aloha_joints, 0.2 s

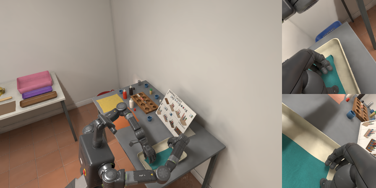R joints 99 27 -71 57 108 -83 -60, 639 -132 35, 0 -2 -100, 0 100 -2, 30, tips 15 25 124, 21 69 125, 4 69 125, -12 70 122, -28 72 109. L joints 115 14 -96 107 89 -45 16, 409 -132 37, 0 -5 -100, -16 99 -5, 36, tips 15 -22 124, 21 -72 126, 4 -73 125, -13 -73 121, -28 -75 110. Torso joints 135. Base. Camera -29 -863 1281, 39 72 -58, 87 -49 -2
[2.006, 0.248, -1.676, 1.875, 1.556, -0.784, 0.277, 0.37, 0.015, -0.022, 0.124, 0.021, -0.072, 0.126, 0.004, -0.073, 0.125, -0.013, -0.073, 0.121, -0.028, -0.075, 0.110, 1.728, 0.467, -1.246, 0.991, 1.888, -1.456, -1.055, 0.31, 0.015, 0.025, 0.124, 0.021, 0.069, 0.125, 0.004, 0.069, 0.125, -0.012, 0.070, 0.122, -0.028, 0.072, 0.109, 0.135, 0.000, 0.000, 0.000]

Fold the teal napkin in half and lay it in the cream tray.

[1.994, 0.257, -1.698, 1.894, 1.522, -0.766, 0.304, 0.37, 0.015, -0.021, 0.124, 0.021, -0.072, 0.126, 0.004, -0.073, 0.125, -0.013, -0.074, 0.121, -0.028, -0.076, 0.110, 1.714, 0.464, -1.247, 0.992, 1.883, -1.443, -1.060, 0.31, 0.015, 0.024, 0.125, 0.021, 0.068, 0.126, 0.004, 0.069, 0.126, -0.012, 0.070, 0.122, -0.028, 0.072, 0.109, 0.136, 0.000, 0.000, 0.000]
